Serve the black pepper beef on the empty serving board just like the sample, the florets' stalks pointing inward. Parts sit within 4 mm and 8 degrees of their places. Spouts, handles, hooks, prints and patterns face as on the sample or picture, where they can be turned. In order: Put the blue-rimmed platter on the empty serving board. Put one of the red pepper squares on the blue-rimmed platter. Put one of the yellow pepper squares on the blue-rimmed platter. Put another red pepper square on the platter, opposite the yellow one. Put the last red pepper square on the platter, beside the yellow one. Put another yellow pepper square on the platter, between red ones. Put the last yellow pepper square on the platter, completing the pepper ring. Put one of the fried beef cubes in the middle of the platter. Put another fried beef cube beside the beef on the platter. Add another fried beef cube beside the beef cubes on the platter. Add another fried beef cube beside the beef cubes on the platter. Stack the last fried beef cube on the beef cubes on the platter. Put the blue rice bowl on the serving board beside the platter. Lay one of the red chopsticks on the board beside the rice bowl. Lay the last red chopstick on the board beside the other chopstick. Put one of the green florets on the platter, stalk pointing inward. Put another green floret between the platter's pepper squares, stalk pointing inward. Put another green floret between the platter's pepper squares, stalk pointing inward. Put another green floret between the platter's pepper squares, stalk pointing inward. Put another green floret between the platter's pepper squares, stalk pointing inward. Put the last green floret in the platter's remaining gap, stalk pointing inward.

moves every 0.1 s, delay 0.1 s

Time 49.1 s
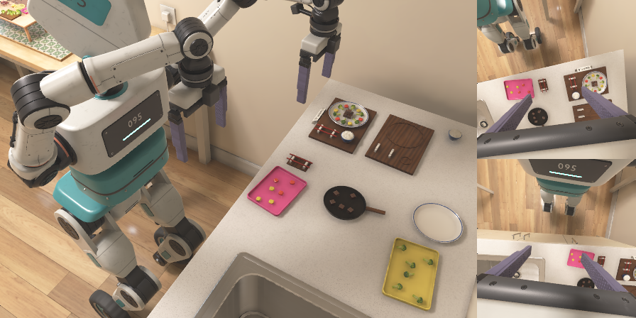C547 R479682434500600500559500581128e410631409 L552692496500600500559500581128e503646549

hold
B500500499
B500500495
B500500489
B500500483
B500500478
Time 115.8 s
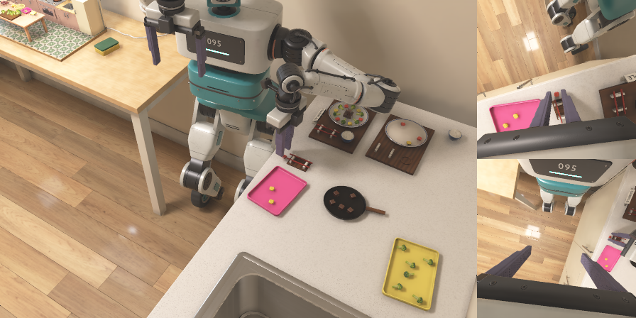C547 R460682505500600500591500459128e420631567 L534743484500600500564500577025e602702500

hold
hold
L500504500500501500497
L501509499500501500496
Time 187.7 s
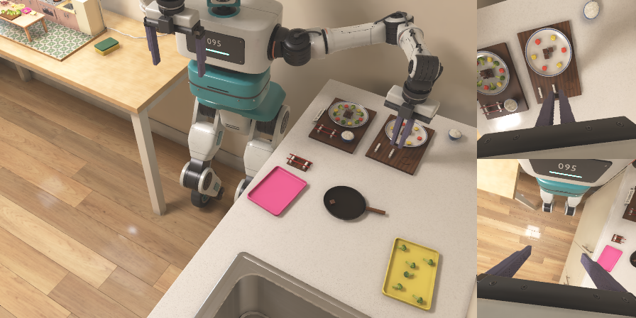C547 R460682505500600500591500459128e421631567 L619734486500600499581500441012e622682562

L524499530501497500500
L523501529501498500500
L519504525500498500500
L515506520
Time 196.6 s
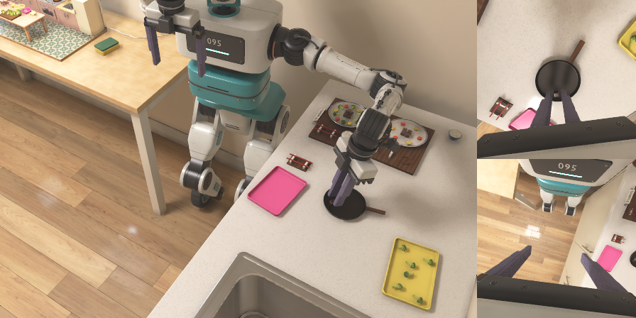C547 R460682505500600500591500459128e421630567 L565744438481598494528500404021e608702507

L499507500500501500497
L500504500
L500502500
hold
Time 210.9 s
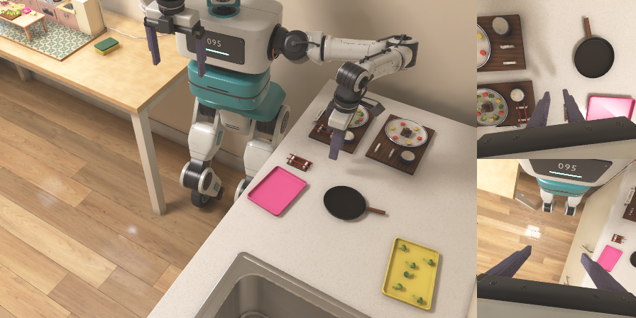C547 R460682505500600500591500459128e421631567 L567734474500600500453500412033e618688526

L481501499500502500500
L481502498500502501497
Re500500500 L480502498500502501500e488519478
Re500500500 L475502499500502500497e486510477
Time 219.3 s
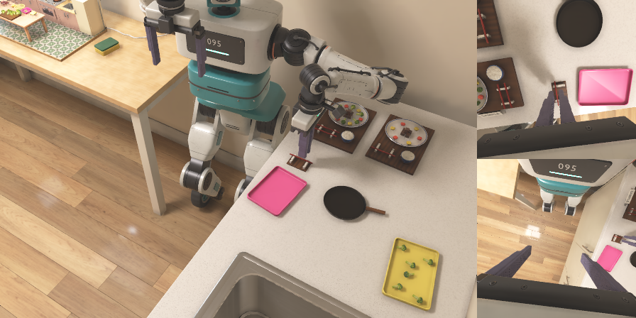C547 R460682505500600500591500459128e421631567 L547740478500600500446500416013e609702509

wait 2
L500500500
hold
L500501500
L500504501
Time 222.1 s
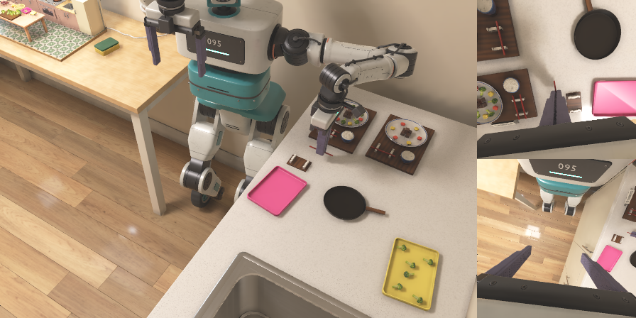C547 R460682505500600500591500459128e421631567 L566739482500600500447500415003e621687535

L550495508
L550495508
L550495508
L549497508500501499500
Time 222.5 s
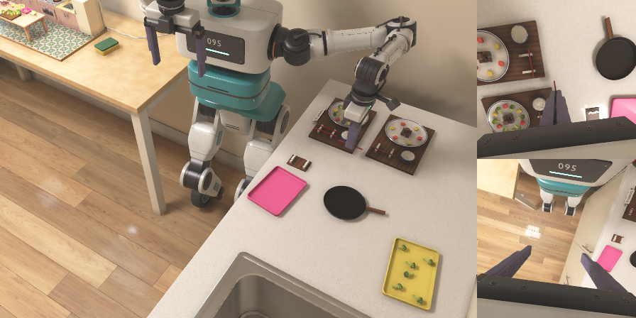C547 R460682505500600500591500459128e421631567 L588737485499600500446499416003e622681554

L545499507
L539500506
L531504505
L523507503
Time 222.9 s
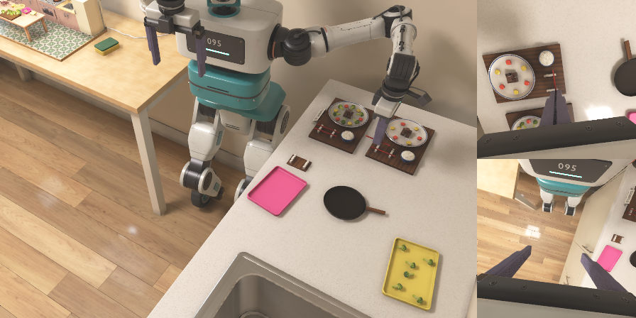C547 R460682505500600500591500459128e421631567 L607736488499600500446499416003e621679562

L513509502
L504509501
L500506500
L499503499
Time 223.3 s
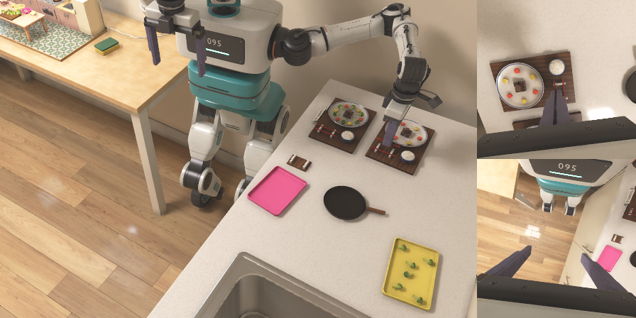C547 R460682505500600500591500459128e421631567 L612740489500600500446500416003e621680563

hold
hold
L500500500
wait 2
L500503500
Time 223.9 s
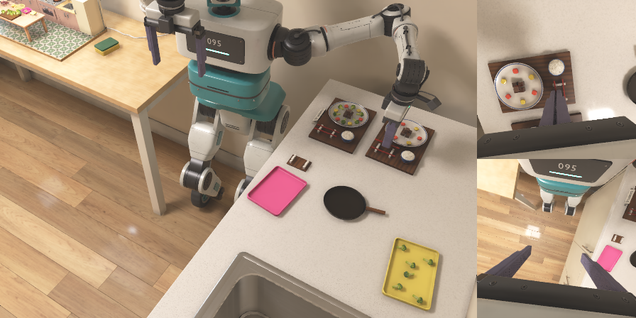C547 R460682505500600500591500459128e421631567 L612741489500600500446500416003e621680563

L500507500
L500508500
L500507500
L500505500
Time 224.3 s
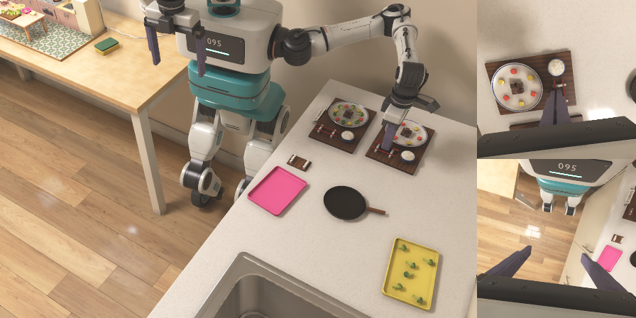C547 R460682505500600500591500459128e421631567 L612744489500600500446500416003e621680563

L500503500500500500510
L500501500500500500506
hold
hold
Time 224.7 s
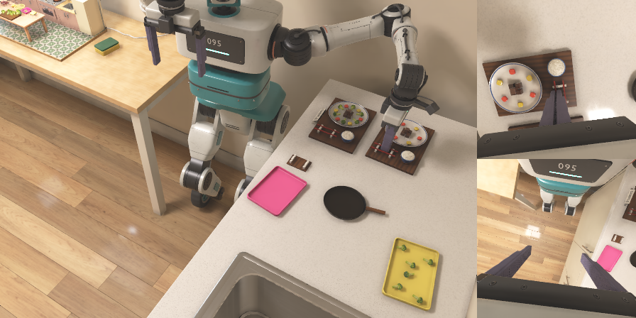C547 R460682505500600500591500459128e421631567 L612745489500600500446500416003e621680563

hold
hold
hold
hold
L500495500
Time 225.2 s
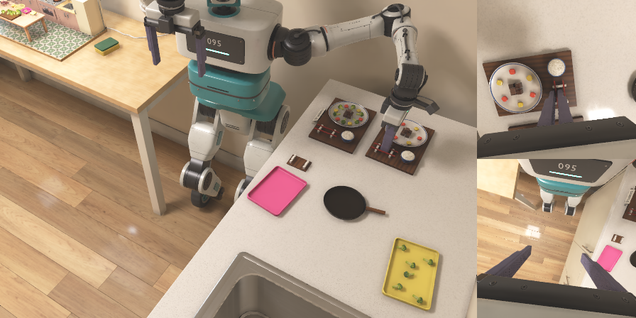C547 R460682505500600500591500459128e421631567 L612744489500600500446500416008e621680563

L499488500
L498478501
L496470503501500500540e500499498
L494466506501500500540e499495499
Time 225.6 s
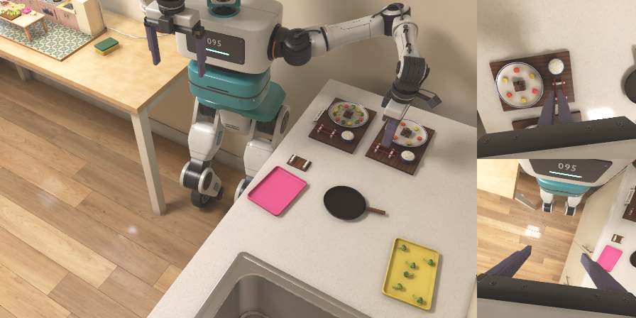C547 R459682505500600500591500459128e421631567 L611735489500600500446500416008e621679563

L491466507500500500540e495484503
L492469507500500500540e492476505
L494474505500500500540e492478504
L496481503500500500530e495486502
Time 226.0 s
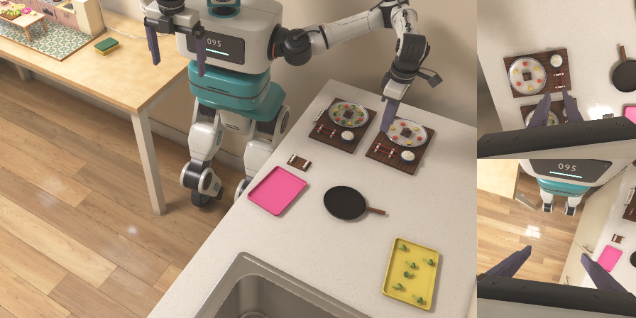C547 R459682505500600500591500459128e421631567 L608721492500600500446500416048e619671564

L498488502
L499494501
hold
hold
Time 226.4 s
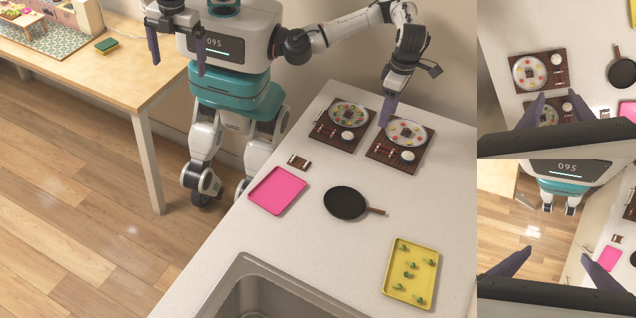C547 R460682505500600500591500459128e421630567 L607718493500600500446500416060e618669565

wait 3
B502500500
B508500499
B516500498
B525500497
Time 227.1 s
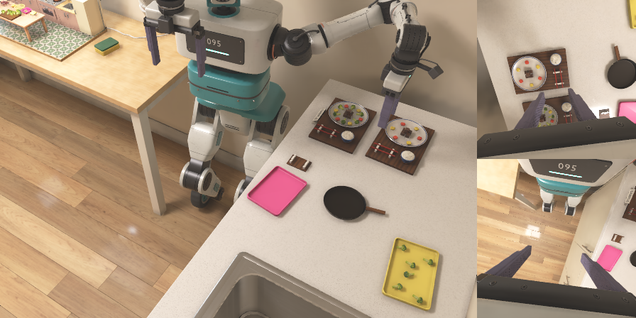C547 R459681503500600500591500459128e419630564 L606718491500600500445500416060e617669561

B533500497
L500500499 B541500496
B547500495
B553500494
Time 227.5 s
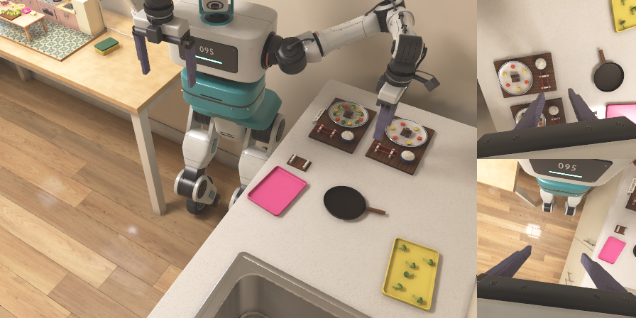C547 R451681489500600500591500458128e412630549 L598718475500600500445500417060e609669544

B558499493
B562499493
B565500493
B568500493
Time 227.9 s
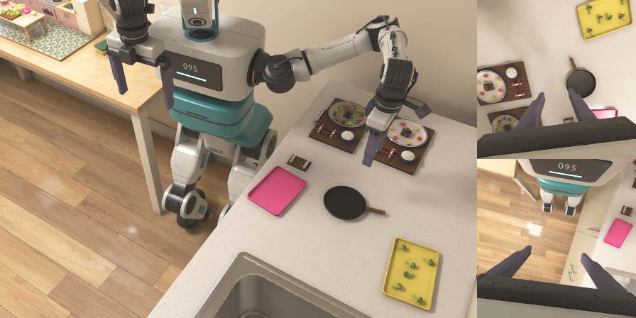C547 R438682466500600500590500456128e400630526 L585718449500600500443500418060e597669516

B569499493
B568499493
B567500493
B565500493
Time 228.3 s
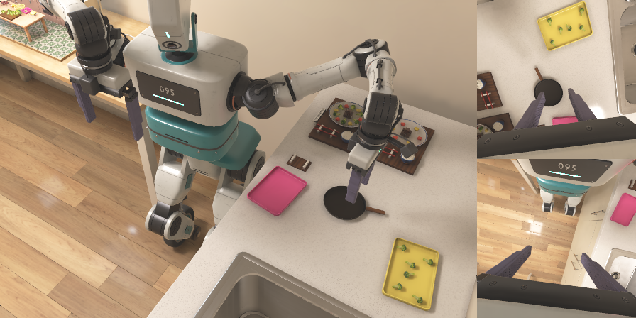C547 R422682439500600500589500454128e386630501 L569718419500600500441500419060e582669486

B561500493
B557499493
B552499494
B546500495
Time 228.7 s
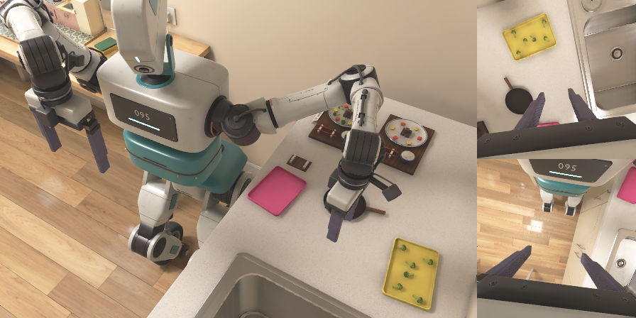C547 R408682416500600500588500452128e373631479 L554718393500600500439500421060e570669461

B540500496
B533500497
B524500497
B515500498
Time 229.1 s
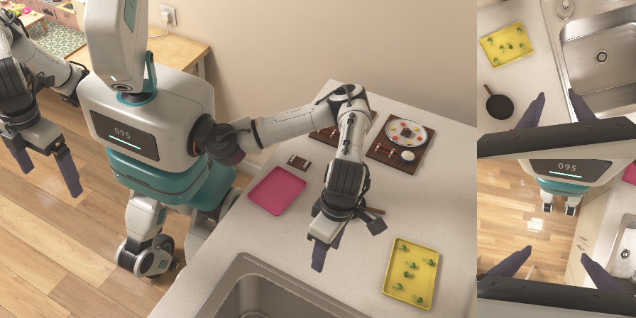C547 R399682402500600500587500451128e366631467 L545718377501600500438501421060e562669446

B507500499
B502500505
B500500516
B500500531
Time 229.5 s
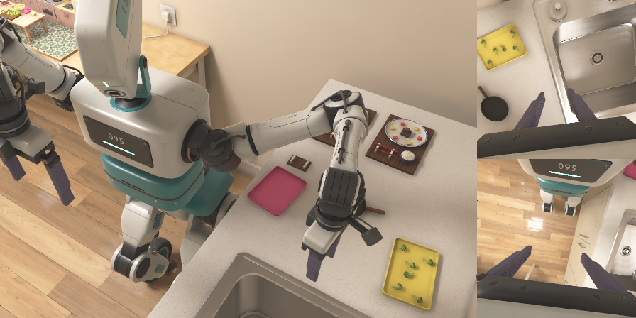C547 R399682399500600500588500452128e365631464 L545718375501600500439500421060e562669447

R501500500 L501500500 B500500544
L501500501 B500500555
R501500500 L501500501 B500500563
B500500569
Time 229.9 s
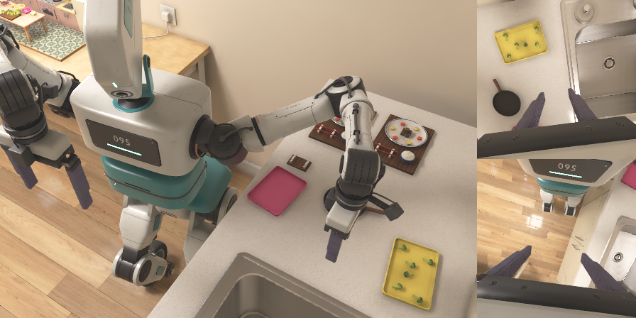C547 R411682394500600500594500465128e369631452 L559718392500600500451500413060e566669467

B500500571
L500500501 B501500571
L500500501 B501500567
B500500560
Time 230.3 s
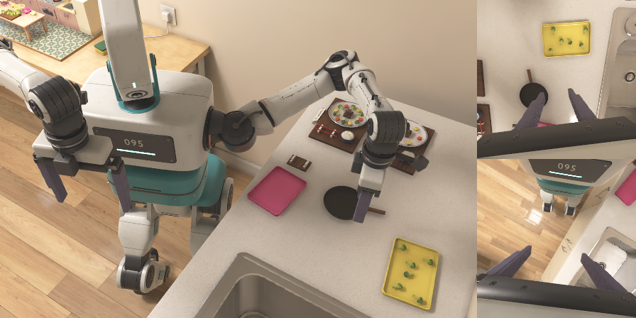C547 R431682389500600500599500487128e378631436 L576718419500600500471500404060e566670495

B499500550
L500500499 B500500538
B500500524
B500500510
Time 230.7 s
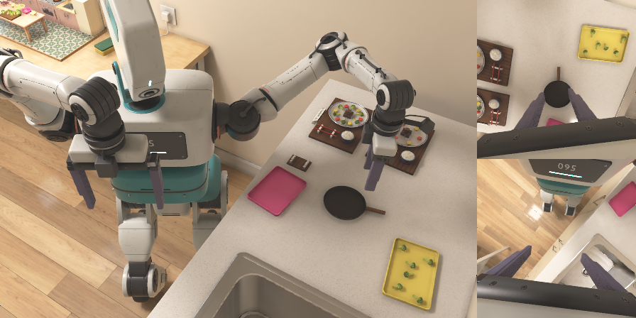C547 R444682389500600500600500501128e384631429 L584718439500600500485500401060e564670510

R499500500 L499500499
hold
hold
hold
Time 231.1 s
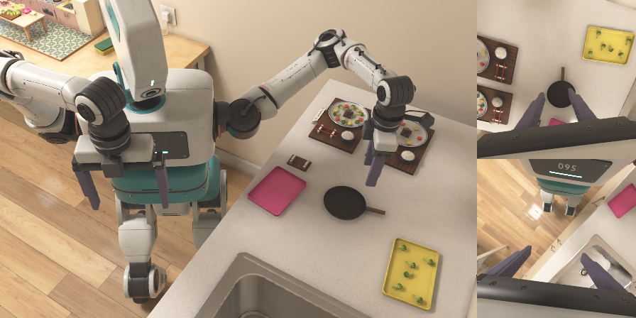C547 R445682389500600500600500502128e383630429 L584718440500600500486500401060e564669510

hold
L503502495500500500465
L506505489500501500500
L511509480e507493483
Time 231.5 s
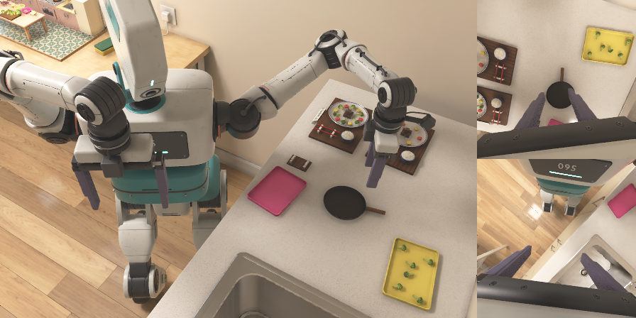C547 R445682389500600500600500502128e383630429 L585719437500600500485500401060e565670507

L516511472500502500500e510491474
L521514465500503500500e516501467
L524516459499503500500
L525516457499503499500
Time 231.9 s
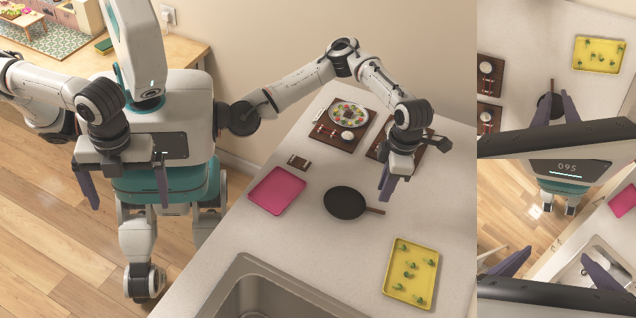C547 R445682389500600500600500502128e383631429 L594725422499600501482500402025e572670493

L525516457499502499500
L522516462499502499500
L518516467500502499500
L512517476e506518475
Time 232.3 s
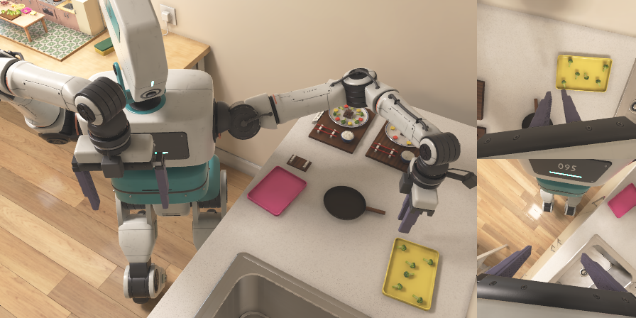C547 R445682389500600500600500502128e383631429 L603732406499600501478501402025e579682474

L506519485e501503489
L501516492499501499500e500498497
L498513497
L497508499499500500500
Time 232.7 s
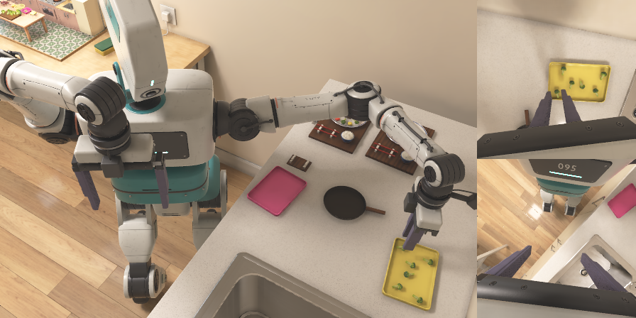C547 R445682389500600500600500502128e383630429 L604740402500600501478501403025e579683472

hold
hold
hold
L500501500504499499497e501503491
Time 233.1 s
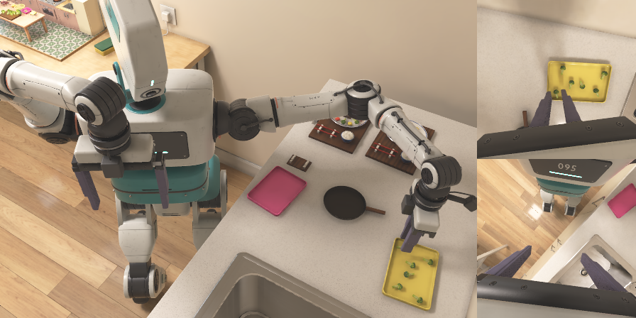C547 R445682389500600500600500502128e383631429 L603741402500600500478500402025e579683472

L500503501508498498496e500497483
L500506502510497498500
L500505500511497498500
L499506499510498498497
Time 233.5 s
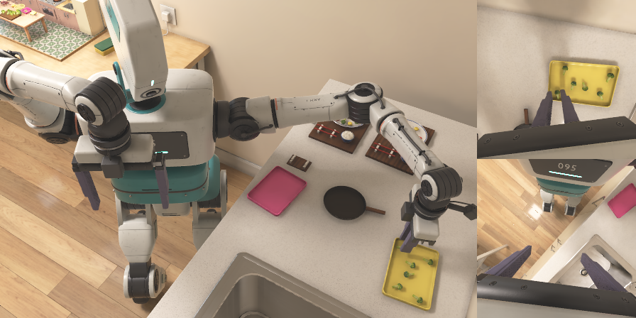C547 R445682389500600500600500502128e383630429 L603742402503599515482515403021e577678463

L499507499
L500507500
L500505501500500500500
L500503500
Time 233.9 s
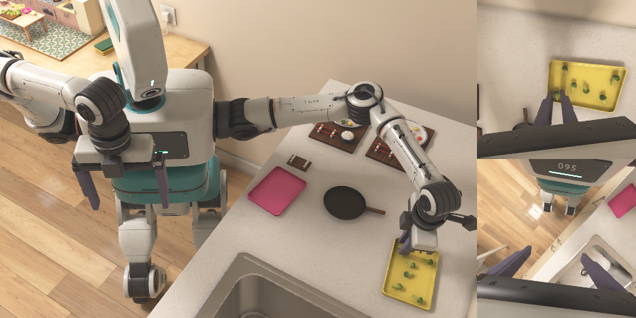C547 R445682389500600500600500502128e383630429 L603745402504598519483520403018e577676460

L500501500
hold
L500500501500500500497
L500500500500500500496
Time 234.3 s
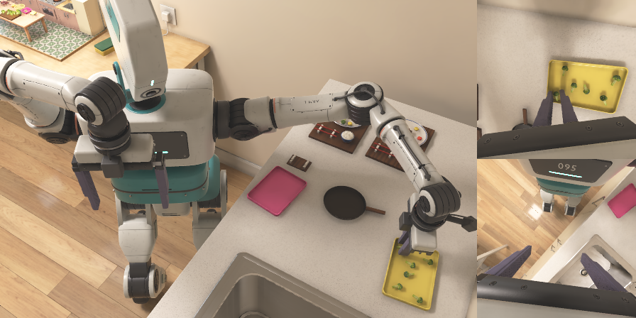C547 R445682389500600500600500502128e383630429 L603745402504598519483520404018e577676460

hold
hold
L500500500500500500497
hold
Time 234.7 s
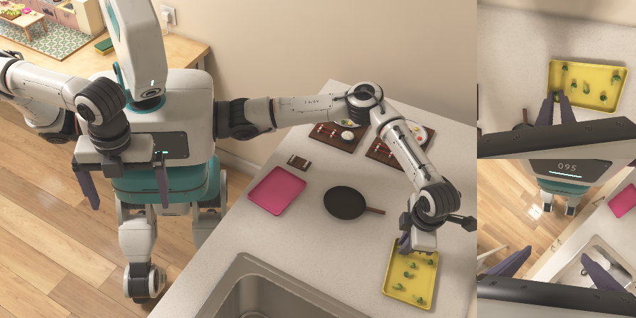C547 R445682389500600500600500502128e383630429 L603745402504598519483520404013e577676460

hold
hold
L500498500
L500492500
L502487504
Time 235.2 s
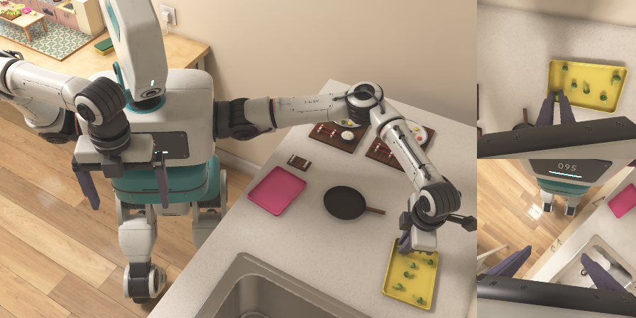C547 R445682389500600500600500502128e383630429 L603744402504598520483520404013e576675460

L505485515500499500500
L507486526500497500500e503505523
L509490530499496500500e501499527
L509493532499495500500e498491527
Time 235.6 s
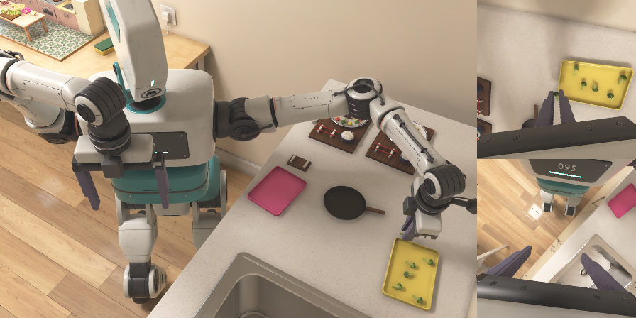C547 R445682389500600500600500502128e384631429 L606738411503598519486519403013e577676469

L510494534499494500500e494484528
L511495538500492500500
L511496539499489501500
L511497538498488501500
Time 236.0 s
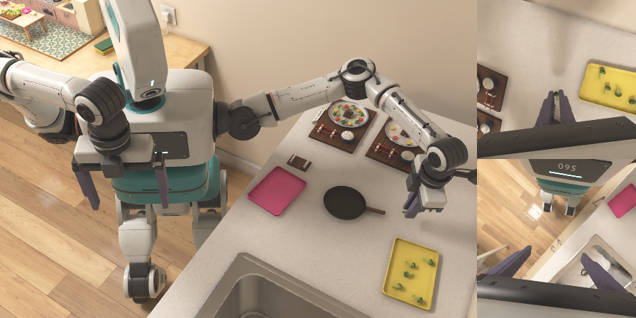C547 R445682389500600500600500502128e383631429 L611736427500599516499516401013e574670482

L511497538499487500500
L511497538499486499500
L511497538498485499500
L511497538498485500500
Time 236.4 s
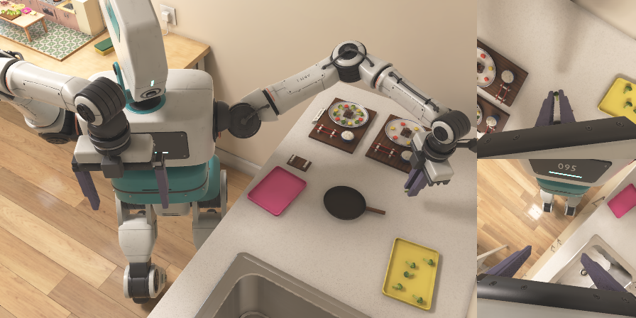C547 R445682389500600500600500502128e383631429 L616735444497599513520513403013e570666493

L511497537498484499500e489492519
L511497537498484499500e488494519
L511497538498484499500e491501520
L511498538498484499500
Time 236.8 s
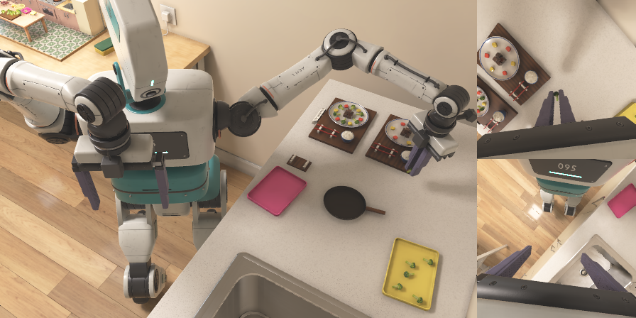C547 R445682389500600500600500502128e383631429 L621734461496600508543509410013e565665503

L511499538498484498500
L511499537498485498500
L511498537499485498500
L511499538499486499500
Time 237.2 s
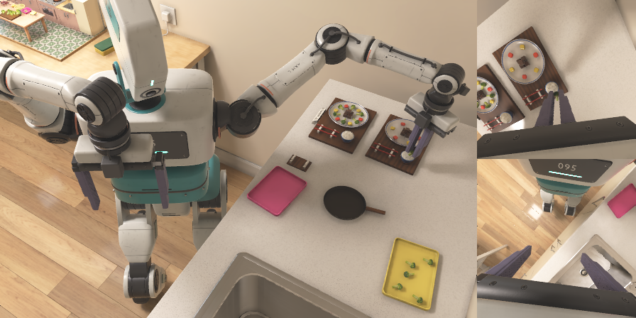C547 R445682389500600500600500502128e383630429 L626733477497600504564505423013e562666510

L511499538499487499500
L511500537499488498500
L511500538499489498500
L511501538499490498500e499503504
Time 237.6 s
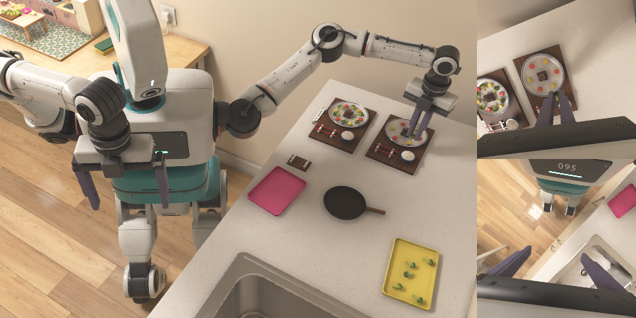C547 R445682389500600500600500502128e383630429 L631733494498600500577501436013e560668514

L511502537500492499500
L511502536500494499500
L510505530500496499500
L508509524
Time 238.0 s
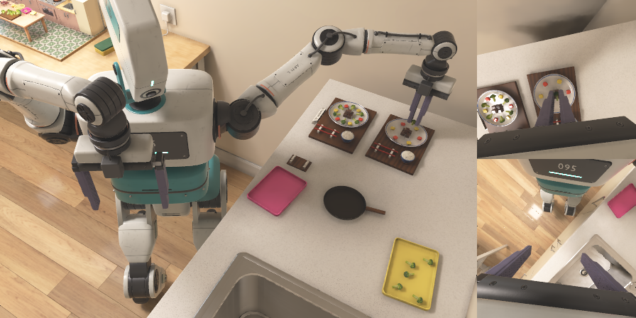C547 R445682389500600500600500502128e383631429 L636734510500600499583500444013e561672514

L504511513501499500500
L501511504
L500507500
L500502500
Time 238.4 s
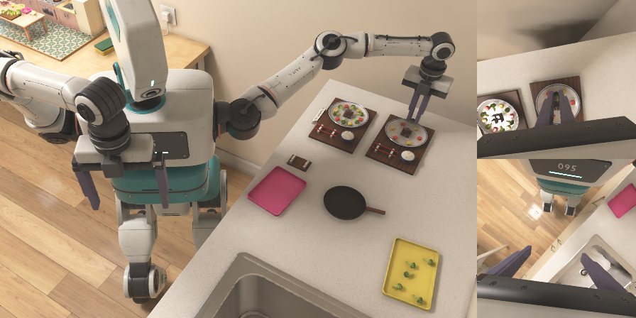C547 R445682389500600500600500502128e383631429 L637739513500600500584500445013e562674515

hold
hold
L500502502
L499505503
L499507502
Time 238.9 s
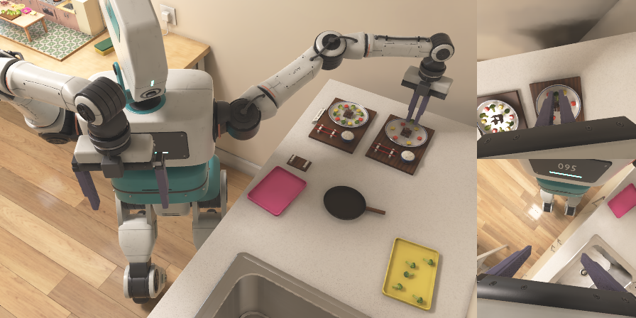C547 R445682389500600500600500502128e384631429 L637740514500600500584500445013e562675515

L500507501
L500506500
L500504500500500499504
hold
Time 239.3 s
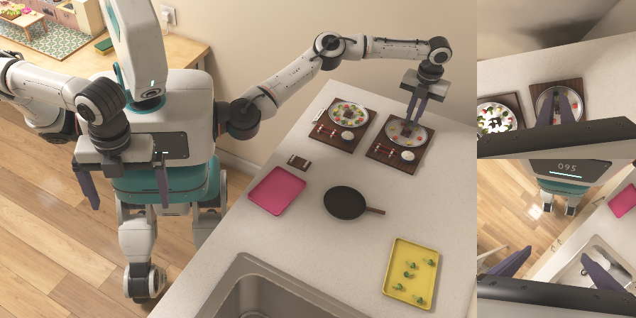C547 R445682389500600500600500502128e384631429 L637742514500600500584500445013e561676516

L500500500
hold
hold
hold
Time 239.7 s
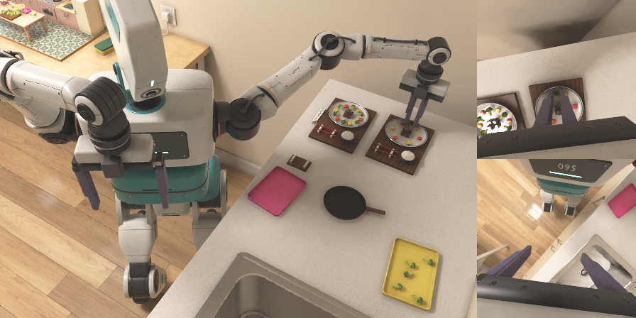C547 R445682389500600500600500502128e384631429 L637742514501600500584500445017e561676516

L500499500
L500494500
L500489498500499500508
L498484489500495500500
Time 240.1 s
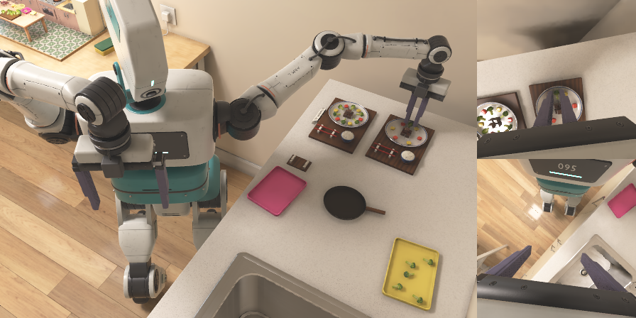C547 R445682389500600500600500502128e384631429 L637740513501600500584499446017e561675516

L496482478500490500500e497484495
L493486465500486500500e496482495
L491491454500484500500e497483494
L490495449500483501500e499486491
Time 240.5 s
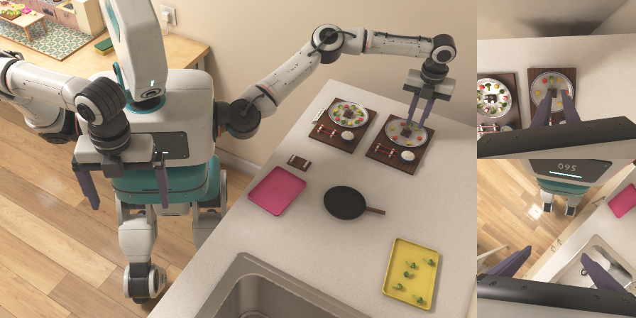C547 R445682389500600500600500502128e384630429 L634734499501600500593499463025e560667514

L490496449500482501500e502488488
L491497449499482500500e503488486
L491498449499482500500
L490498448499482500500
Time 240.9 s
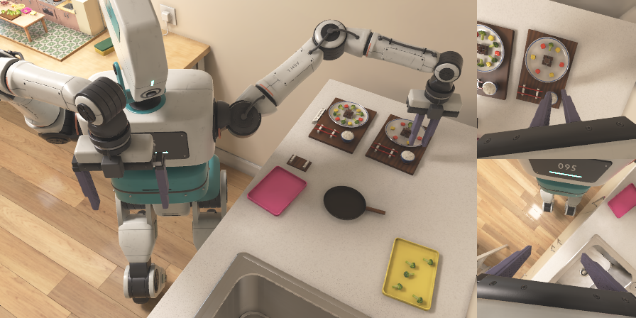C547 R445682389500600500600500502128e384631429 L629732476500600501599500489025e561662507

L490498449499482500500
L491499449499482500500
L491500449499482500500e509493474
L491500448499482500500e509493472
